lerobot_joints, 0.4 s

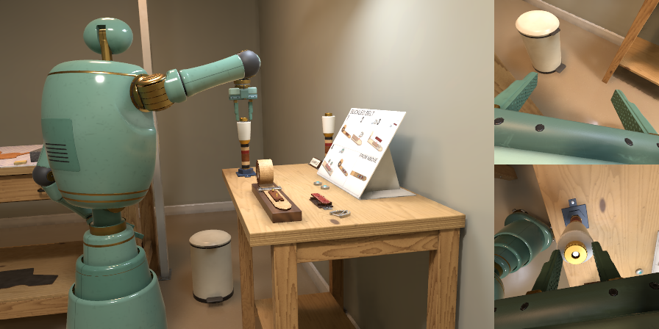R joints 117 41 -103 88 -112 112 -37, 527 -244 1104, 0 -1 -100, 71 -70 1, 44. L joints -22 4 0 76 134 -20 -137, 295 226 599, 81 -22 -54, -33 -94 -12, 110. Torso joints 336. Base. Camera -841 -1236 1201, 80 58 -17, 58 -81 -4
{"right_j1.pos": 117.2, "right_j2.pos": 41.2, "right_j3.pos": -103.0, "right_j4.pos": 87.8, "right_j5.pos": -111.6, "right_j6.pos": 111.6, "right_j7.pos": -36.9, "right_grip.pos": 40, "left_j1.pos": -22.3, "left_j2.pos": 4.1, "left_j3.pos": 0.3, "left_j4.pos": 75.7, "left_j5.pos": 134.0, "left_j6.pos": -20.1, "left_j7.pos": -137.2, "left_grip.pos": 100, "t1.pos": 336.5, "forward.pos": 0.0, "left.pos": 0.0, "turn_left.pos": 0.0}

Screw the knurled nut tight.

{"right_j1.pos": 119.8, "right_j2.pos": 40.7, "right_j3.pos": -107.0, "right_j4.pos": 87.7, "right_j5.pos": -107.8, "right_j6.pos": 108.5, "right_j7.pos": -86.3, "right_grip.pos": 40, "left_j1.pos": -22.3, "left_j2.pos": 4.1, "left_j3.pos": 0.3, "left_j4.pos": 75.7, "left_j5.pos": 133.9, "left_j6.pos": -20.1, "left_j7.pos": -137.2, "left_grip.pos": 100, "t1.pos": 336.5, "forward.pos": 0.1, "left.pos": 0.1, "turn_left.pos": 0.0}
